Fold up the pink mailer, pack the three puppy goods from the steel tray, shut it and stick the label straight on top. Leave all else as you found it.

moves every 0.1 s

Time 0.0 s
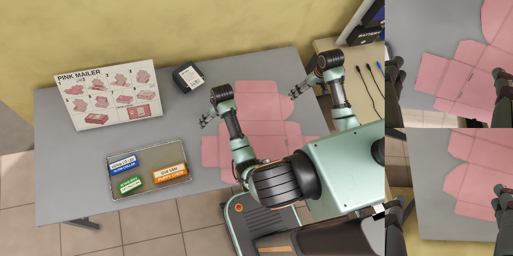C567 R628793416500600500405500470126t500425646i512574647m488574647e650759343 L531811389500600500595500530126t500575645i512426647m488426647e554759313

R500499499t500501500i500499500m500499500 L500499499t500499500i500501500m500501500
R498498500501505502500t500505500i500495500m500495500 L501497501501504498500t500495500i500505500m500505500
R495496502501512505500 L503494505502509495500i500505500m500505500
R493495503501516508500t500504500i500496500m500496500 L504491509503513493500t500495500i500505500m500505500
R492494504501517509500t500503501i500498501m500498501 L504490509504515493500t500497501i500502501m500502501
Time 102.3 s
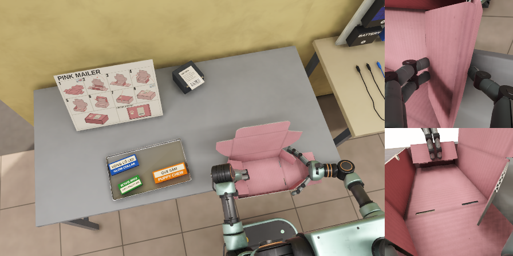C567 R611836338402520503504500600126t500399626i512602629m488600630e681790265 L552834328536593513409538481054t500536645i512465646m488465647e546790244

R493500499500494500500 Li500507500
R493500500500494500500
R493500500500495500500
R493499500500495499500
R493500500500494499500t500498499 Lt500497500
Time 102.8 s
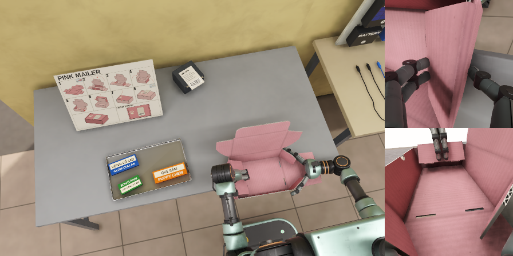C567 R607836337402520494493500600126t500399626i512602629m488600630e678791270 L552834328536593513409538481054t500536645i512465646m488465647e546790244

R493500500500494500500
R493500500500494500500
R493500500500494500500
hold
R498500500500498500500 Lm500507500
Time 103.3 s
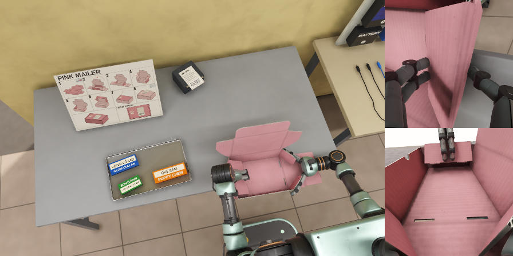C567 R604836337403520484484500599126t500397625i512602629m488600630e674791276 L552834328536593513409538481054t500536646i512465646m488465647e546790244

L499506499
Rt500501500
hold
hold
Li500507501
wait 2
L499502499i500507500
Rt500499500i500495503m500495503 L499498499
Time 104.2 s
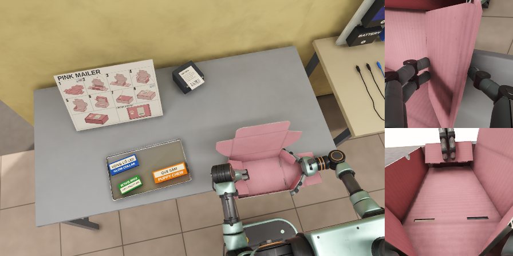C567 R604836337404520483483500599126t500399626i512602629m488600630e674791277 L552833328536593512409537481054t500536646i512465647m488465647e545790244

R500500500i500494504 L499495499m500506499
R501500500 L499493499
Rt500505504i500500501m500498502 L500493499i500505499
R502499499i500501499 Lt500495499i500504499
Rt500505504i500498502m500498502 Lt500494499m500503499
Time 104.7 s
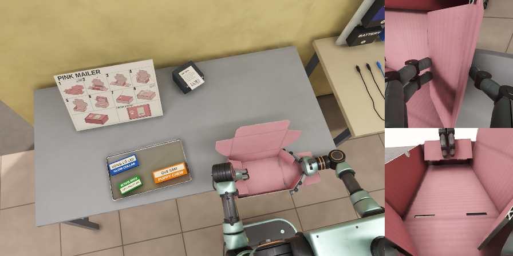C567 R605836338404520483483500599126t500402629i512599631m488595634e675791277 L551831328534593512409536480053t500538646i512467647m488468646e546790244

Rt500503502m500498501 Li500503499m500502499
Rt500503502i500496503m500497501 Lt500493499m500501500
Li500502499
Lt500493499m500501500
Ri500496502m500498501 Lt500493499i500502499m500501500
Lt500493499
Rt500501501m500497502 Lt500493499i500502499m500501500
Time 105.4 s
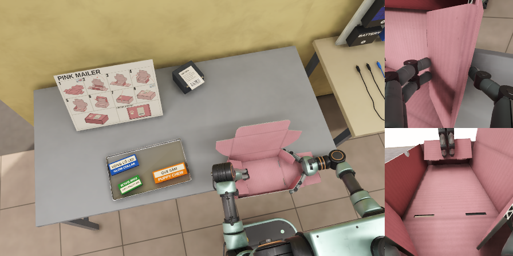C567 R605836338403520483483500599126t500405631i512597632m488592635e675790277 L551831328534593512409536480053t500537646i512466646m488467646e546790244

Lt500494499i500500499m500498500
Rt500502502i500496503m500497502 L501501500t500495499i500499500
R500500498m500497502 L502504500m500498500
R501499498i500495503m500496502 Li500499500m500498500
R501499498 Li500499500
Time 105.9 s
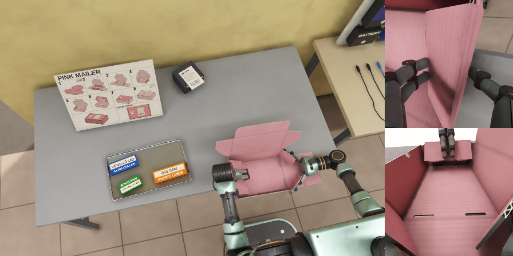C567 R605836338403520484483500599126t500406632i512595633m488591636e675790276 L552833328534593512409536480056t500537645i512464646m488464646e546790244

Ri500495503
Rt500502502m500496503 L501500499t500496500i500500501
Rt500503502i500496503m500495503 Li500500501
Rt500504502i500495503m500494503
Rt500505503i500493504m500492504
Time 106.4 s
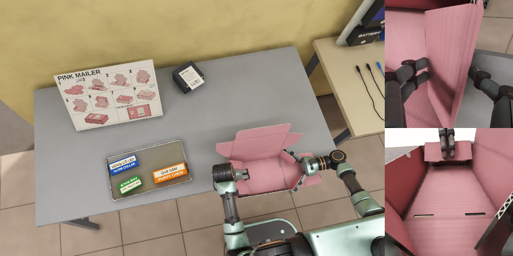C567 R605836338403520484483500599126t500407633i512594634m488589636e675790276 L552833328534593512409536480057t500537646i512463647m488463646e546790244

Rt500505503i500493504 Lt500496499
Rt500505503m500492504
Rt500505503m500492504
Rt500505503i500495503m500491505
Rt500506504i500495503m500491505
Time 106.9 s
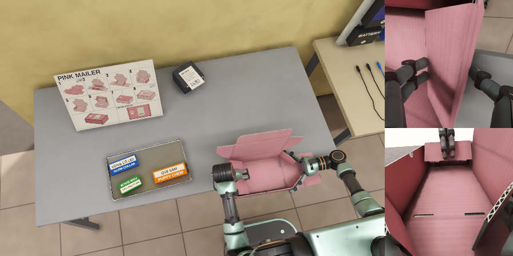C567 R606836338403520484483500599126t500409634i512590636m488587638e675790276 L552833328534593512409536480057t500538645i512463647m488463646e546790244

Rt500506504i500495503m500490505 Lt500496500
Rt500507504i500494503m500489506
Rt500507504i500493503m500488506
Rt500507504i500494503m500488506 L500500499i500503499m500502500
Rm500488506 L499502498499502501500t500488498i500508499m500508499
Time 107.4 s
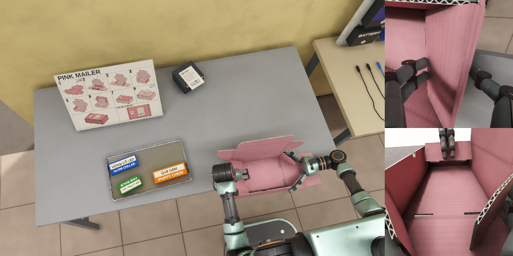C567 R606836338403520484483500599126t500412636i512586638m488585639e675790276 L552833328534593512409536481057t500538646i512464647m488463646e546790244

Rt500507504m500488506 L499503498499503502500t500481496i500514498m500514498
Rm500487506 L499504497499503503500t500473492i500520496m500520496
L499504497499503502500t500476493i500515496m500515497
Rt500508504m500486506 L500504498499502503500i500509498m500508498
Ri500497502 L501504499498501505500t500482495i500508499m500507499
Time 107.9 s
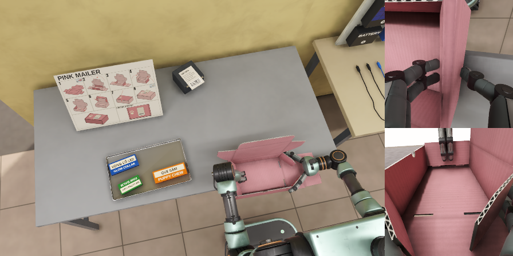C567 R606836338404521483483500599126t500411636i512586638m488584640e676790276 L549836327529595508406530484026t500523643i512480644m488480644e548790245

L502504499497501506500t500489499i500504501m500503501
L503505499496501507500t500492499i500501501m500501501
L503505499497500506500t500497500i500497501m500497501
Lt500500501i500496501m500496501
L503503498499500501500t500502501i500495501m500496501
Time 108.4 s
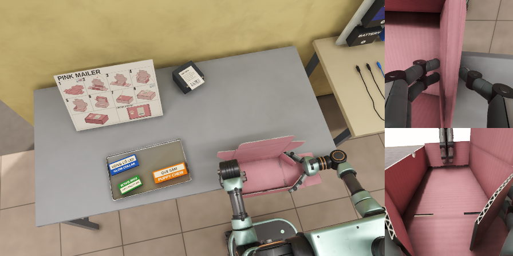C567 R606836338404520483483500599126t500412636i512586638m488584640e676790276 L549837327519598504403520483026t500522644i512479645m488479645e554791248

Lt500502501i500496501m500496501
Lt500502501i500497501m500497501
Rt500507504i500498501m500485506 Lt500502501
Lt500499500
hold
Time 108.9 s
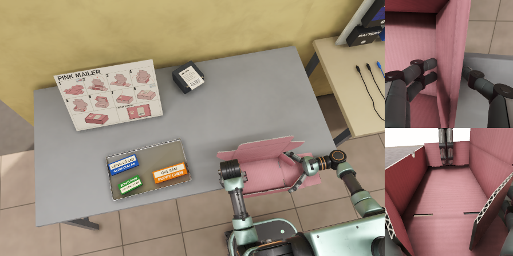C567 R606836337404520483483500599126t500411636i512585639m488584640e675790276 L550837327519598503403519483034t500526645i512475646m488475646e555791248

Li500501500m500501500
L501500499498500503500t500492498i500505499m500505499
Rt500509504m500485506 L500500500495500510500t500486495i500510497m500510497
L500500500495500513500t500478492i500516495m500516495
L499498500497500509500t500477490i500515495m500515495
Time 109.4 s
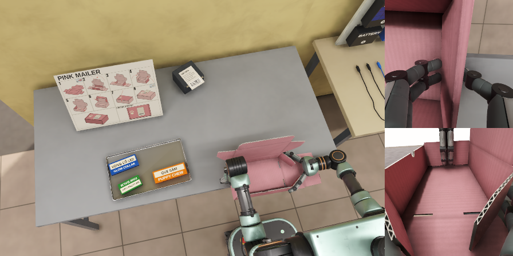C567 R606836338404520483483500599126t500411635i512585639m488583640e675790276 L549838326506600498402506482017t500519643i512485644m488485643e562790251

Rt500511506i500497502m500482507 L499498499499500505500t500476490i500514496m500515496
Rt500514508i500495503m500480508 L498498499499501504500t500478491i500512497m500512496
Rt500507504i500497502m500490505 L498499499499501503500i500512497m500512496
Rt500500499i500500499m500501500 L498499500500500503500t500480492i500513496m500513496
Rt500498498i500502498m500502498 Lt500480491i500514495m500514495
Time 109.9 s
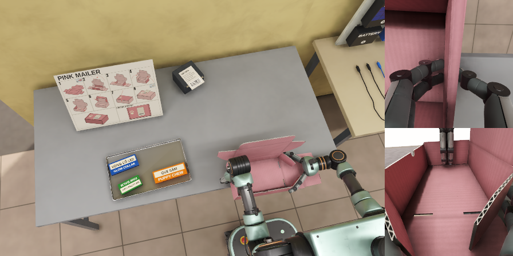C567 R606836337404520483483500599126t500410635i512585638m488585640e676790276 L547838326500600496401500483008t500513642i512488644m488488644e565790252

Rt500497497i500504497m500503497 L500498500500500502500i500515494m500515494
R506498500t500496497i500505498m500503497 L499498500501500496500t500480491i500515494m500516494
R519496503t500492494i500512494m500514492 L498499499502500488500
R530493505t500490492i500512493m500515492 L496499498503499483500
R536489504t500493494i500510494m500512493 L496499498504499480500i500518492m500517492
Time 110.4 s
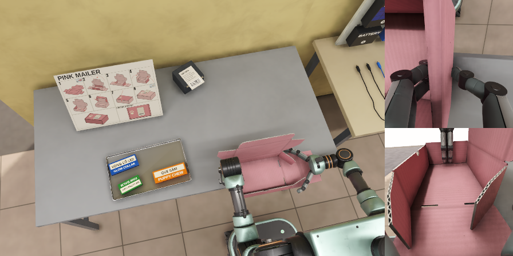C567 R614835339404521483483500599126t500401628i512598631m488600631e680790277 L547838326517599499403517482005t500510642i512487645m488488645e556791250

R539483502t500496497 L497500499503500484500
R543477500 L498503498501500493500
R538475496501503497500i500501499m500501499 L500505499500500500500t500484492m500519491
R526476491502507493500 L500507499500500503500
R514476486502511490500 L499507499500500503500
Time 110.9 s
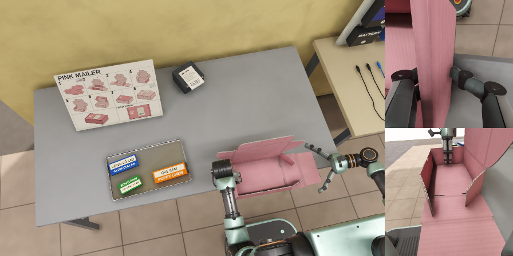C567 R632823337405528490489500599126t500398626i512602629m488602629e700786270 L546839326524597501404524483003t500508641i512488645m488488645e547790248

R509477485502513488500 L498510498500500503500
R507479486502513488500 L498511498
R507479487502512487500 L498510498499500502500t500484492m500516493
R506480488502512488500
R505480487503513487500
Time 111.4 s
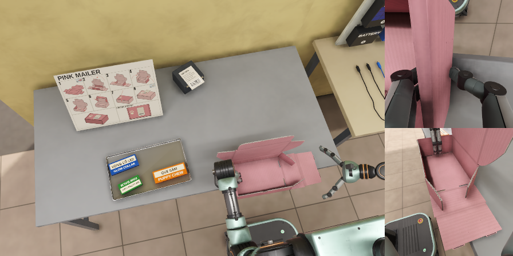C567 R637813330414549513512496599126t500398626i512603628m488602629e719773254 L546840326522598501404522483002t500507641i512487645m488488645e549790248

R504482487503512488500
R503482487502512488500
R502485490502510491500
hold
R499498500500501499500
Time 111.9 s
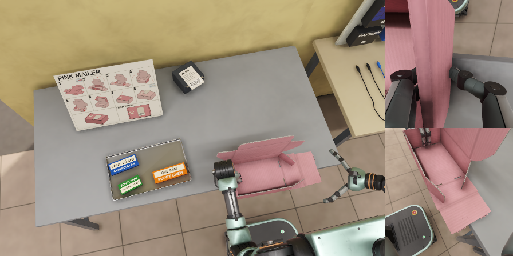C567 R639807326425561527526489596126t500398626i512603628m488602629e730761248 L546840326522598501404522483002t500507641i512487645m488488645e549790248

hold
hold
L499506498t500492497i500509497m500509497
L499502498t500499500i500501500m500501500
L501499498498499506500t500501500i500499500m500499500
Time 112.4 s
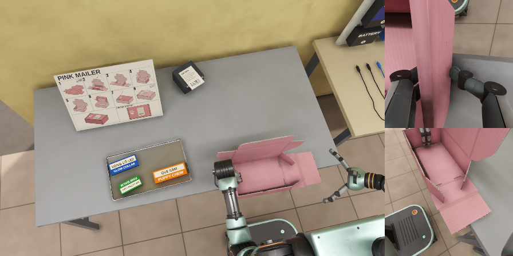C567 R639807326425561527526490596126t500398626i512603628m488602629e730761248 L546839326521598501404521483005t500508641i512486646m488486646e549791248

L503497498497499512500
L505495497497500516500
L505493497497500516500
L503494498498500510500
Lt500497498i500502499m500502499
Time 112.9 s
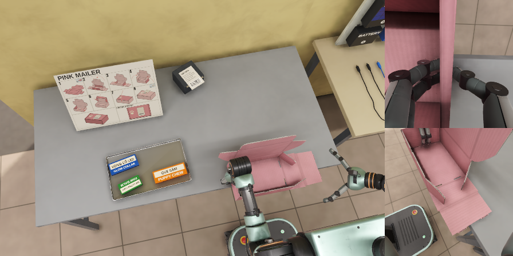C567 R639807326425561527526490596126t500398626i512603628m488602629e730761248 L548837325500600496402499482008t500511642i512485646m488485645e566790251

hold
Lt500496498i500503499
Lm500503499
Lt500496498
L500499498t500495498
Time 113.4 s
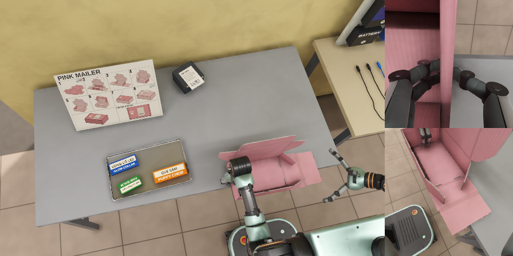C567 R639807326425561527526490596126t500398626i512603628m488602629e730761248 L547837325499600496402499482007t500510641i512485645m488486645e566790251

L500498497
Li500503500
Lt500495498
Li500504499
Lm500503500
Rt500501501i500499501m500499501 Lt500495497
Rt500506506i500493506m500493506 Lm500504500
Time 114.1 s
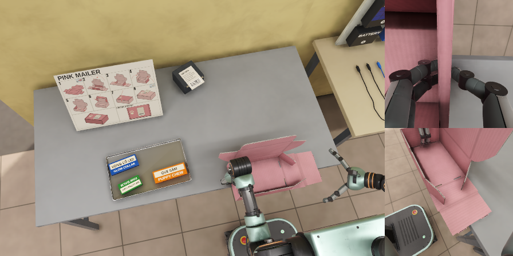C567 R638807326425561527526490596126t500398626i512602628m488602629e730761248 L547837325500600496402499482006t500509641i512486646m488486646e566790251

Rt500515513i500483512m500483512
Rt500522517i500476516m500476516 Lt500494497m500503499
Rt500521514i500478513m500478513
hold
hold
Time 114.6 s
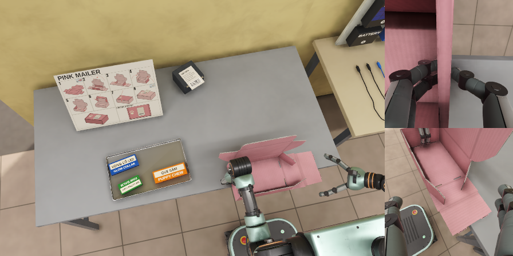C567 R638807326425561527526490596126t500422644i512577645m488577646e730761248 L547837325500600496402499482006t500509641i512486645m488486646e566790251

Rm500497501
Li500504498m500503498
L500500498t500502499i500497499m500496499
L500502498t500507501i500494500m500493500
L501503498t500512502i500493500m500492500
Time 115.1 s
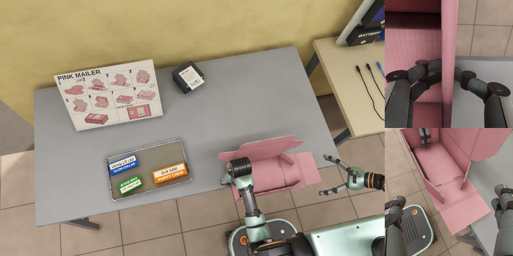C567 R639807326425561527526490596126t500425645i512575646m488574647e730761248 L547838325499600496402499482015t500514642i512481645m488482645e566790250

Lt500513503i500493501m500492501
L500500498t500511503i500495501m500494501
Li500496501m500498501
Lt500501502
Lt500499501m500502501
Li500501500
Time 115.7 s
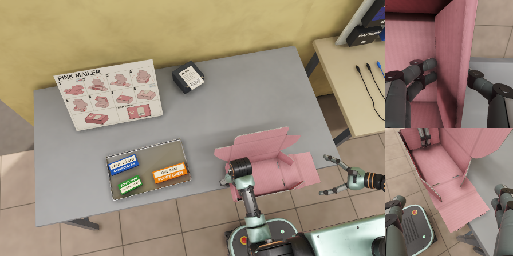C567 R639807326425561527526490596126t500425645i512575646m488574647e730761248 L548838324499600496402499482033t500525646i512474646m488476647e567790250

Li500502500
Lm500502500
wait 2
L499500499
Lm500501499
hold
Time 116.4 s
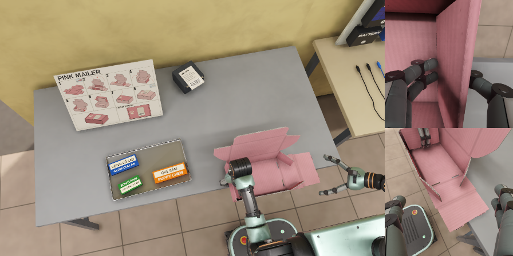C567 R639807326425561527526490596126t500425645i512575646m488574647e730761248 L548838324499600496402499482031t500525646i512476646m488477647e567790250

L499500500
hold
Lt500496500i500503500
L498499499t500495500i500504501m500499501
L496498500500499500500t500499499i500504500
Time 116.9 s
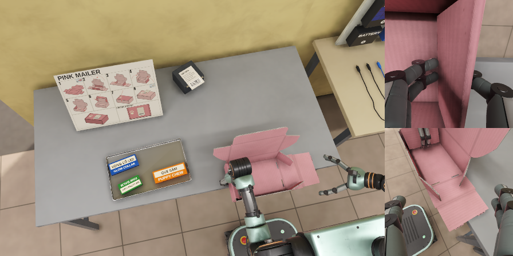C567 R639807326425561527526490596126t500425645i512575646m488574647e730761248 L547838324499600496402499482029t500523646i512477647m488477646e566790250

L495498501t500492497i500506498m500506499
L495498501t500482492i500514494m500515495
L496498501t500473488i500520492m500521492
L497497501t500479490
L498498500t500485494i500516494m500516494
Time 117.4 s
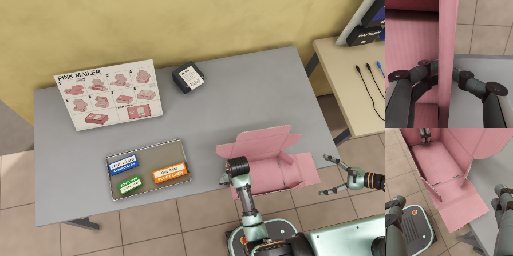C567 R638807326425561527526490596126t500425645i512575646m488574647e730761248 L545838325500600496402499481004t500508640i512487643m488487644e564790251

Li500516494
L499499499
L499499499500499499500t500485494i500516494m500516494
L498499499502499493500t500485493i500516493
L497499499503500485500
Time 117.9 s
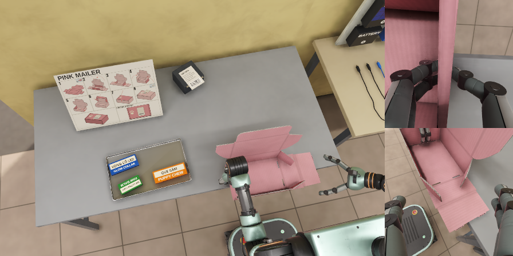C567 R639807326425561527526490596126t500425645i512575646m488574647e730761248 L545837325503600497402502480003t500508642i512488645m488488645e561790251

L496499498504500480500t500484492i500518492m500518492
L496499498504499480500
L497502498503499488500
L498505499501500497500t500486494i500520491m500519491
L500507499500500501500
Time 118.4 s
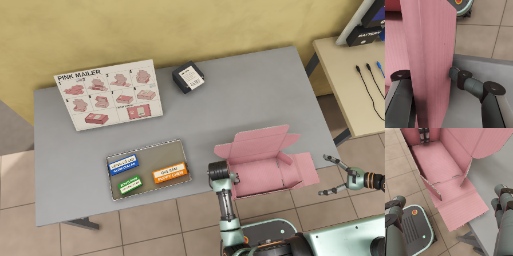C567 R638807326425561527526490596126t500425645i512575646m488574647e730761248 L544839325526597501405526480003t500507641i512487646m488487646e544790247

L500507500500500502500
L499507499500500503500
L499509499499500503500
L498509499499500502500
Lt500483491i500517492m500518492
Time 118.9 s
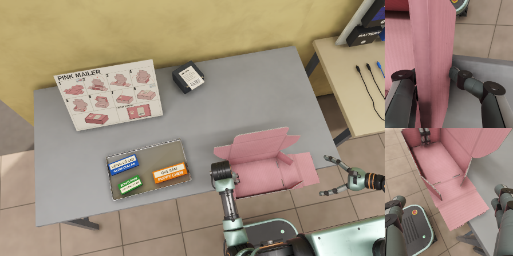C567 R639807326425561527526489596126t500425645i512575646m488574647e730761248 L544840325522597501404522481002t500507641i512487646m488487646e546790247

hold
hold
hold
R492501505500498499500t500502501i500498501m500499501 L499504499
R486502510500495498500t500507503i500494502m500494502 L500500499
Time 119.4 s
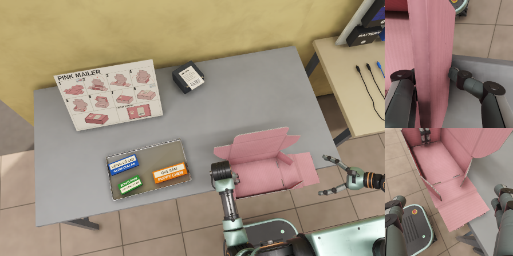C567 R637807327425561526524489596126t500426646i512574647m488574647e728764247 L544840325522598501404522481002t500506641i512487646m488487646e546790247

R482501513500494498500t500505500i500495500m500495500 L503500502
R483501511500494498500 L507501505
R485502510500494499500i500498499m500499498 L512501508500500500500
R486503509500493499500t500502499i500497499m500498499 L515501510
R485503510501493498500t500503500i500496500m500496500 L516501511500500499500
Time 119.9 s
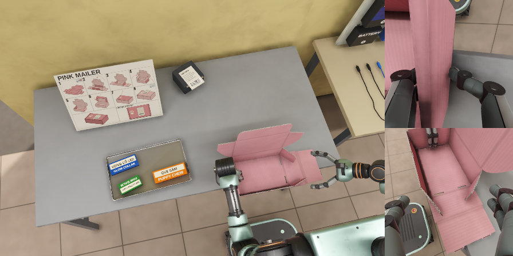C567 R629809333424563517512489599118t500432646i512567647m488567647e707780250 L548840329522597501404522481003t500507641i512487646m488487646e551790251

R485503509501494498500t500504500i500496500m500495500 L515501511
R485503509500494498500t500504500i500495500m500495500 L513501509
R485504508500494498500t500507500m500496500 L512501507
R485503507500494499500t500502500i500496500m500496500
R485504507500494499500t500505500i500496500m500496500 L504501501
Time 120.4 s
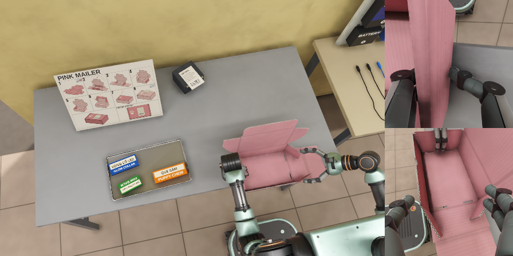C567 R621811337425565509501488599105t500438646i512560647m488560647e688788256 L554840333523597501405523481003t500506641i512487646m488487646e557790255

R486504507500494498500t500501500i500496500m500496500
R486504507500493498500t500506500i500496500m500496500
R487504506500494498500t500507500i500496500m500496500
R487506505501494498500i500495500m500496500
R487508504501495499500t500507500i500495500m500496500
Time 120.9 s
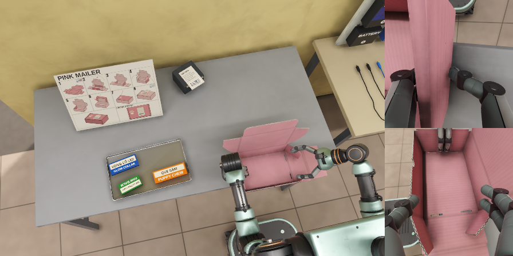C567 R613814340426568501489487599091t500446646i512554647m488554647e675790263 L554840333523597501405523481003t500506641i512487646m488487646e557790255

R488512503500496499500t500504500i500495500m500495500
R489518502t500506500i500495500m500495500
R489524500t500503500i500495500m500495500
R490527499t500506500i500495500m500495500
R491527499t500503500i500495500m500495500
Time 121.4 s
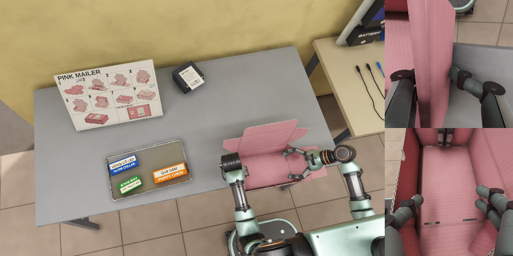C567 R608826341427568499487488598077t500454646i512547647m488547647e667790264 L554840333523597501405523481003t500506641i512487646m488487646e557790255

R493525500t500506500i500495500m500495500
R495521500t500504500i500495500m500495500
R496518500t500506500i500495500m500495500
R497516500t500502500i500495500m500495500
R499510500t500500499i500499500m500499500
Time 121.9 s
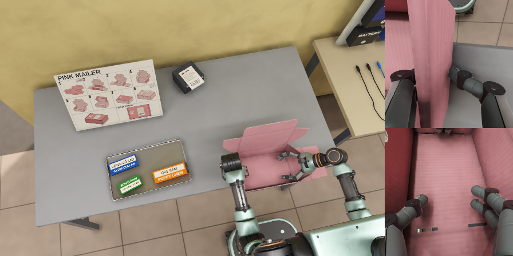C567 R605836341427568498487488598064t500459646i512540647m488540647e664790265 L554840333523597501405523481002t500506641i512487646m488487646e557790255

R500505500t500507499i500494500m500494500
R499509500t500502500i500498500m500497500
R498516500t500506500i500495500m500495500
R499513499t500498500i500501500m500500499
Ri500501500m500501500
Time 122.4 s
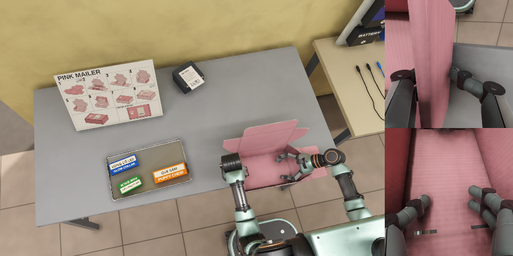C567 R604839342426567498487489599057t500463645i512537647m488537646e664790266 L554840333523597501405523481003t500507641i512487646m488487646e557790255

Ri500501500
hold
R501508499t500497501 Lt500485492i500516493m500516493
Lt500490496i500511496m500511496
L500500499500500499500t500493498i500508497m500508497
Rt500497502m500502501 L500497499500500496500t500496499i500506498m500506498
Rm500503501 L500494498501500493500t500497499i500505498m500505498
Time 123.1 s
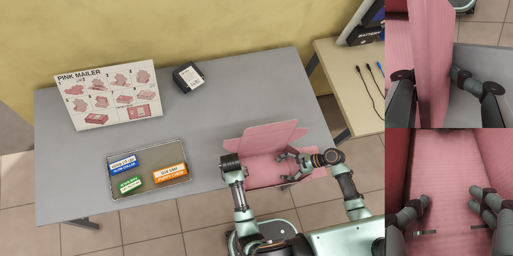C567 R604839342426567498487489599058t500462645i512538647m488536646e664790266 L554840333525597501405525481004t500507642i512486646m488486646e556790255

L499491498502500491500t500498499i500504498m500504498
L499490498503500488500t500498499i500503499m500503499
Rm500504500 L498491500503499485500t500496498
L497493500503499485500
Rt500497501 L498495500502500489500t500495498m500502499
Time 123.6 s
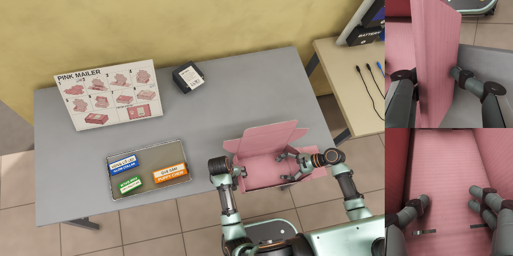C567 R604839342426567498487489599059t500462646i512538647m488537646e665790266 L554836332545589506413546481007t500510643i512486646m488486647e543790252

L499497500t500496499i500503499
Rm500504501
Lm500503499
Lt500493497i500505498m500505498
Lt500485493i500511496m500511496
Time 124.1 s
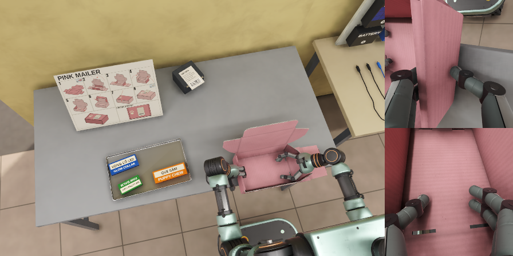C567 R604839342426567498487489599060t500461646i512538647m488538647e665790267 L554836332549587506415549482008t500510644i512485647m488485647e541789251

Lt500477486i500518492m500518492
Lt500477485i500519491m500519491
Rt500497500 Lt500477485i500520491m500520491
Rm500502500 Lt500478486
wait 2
Rt500497501 L500501500t500481489i500518493m500517493
L500505500t500482490i500516493m500516494
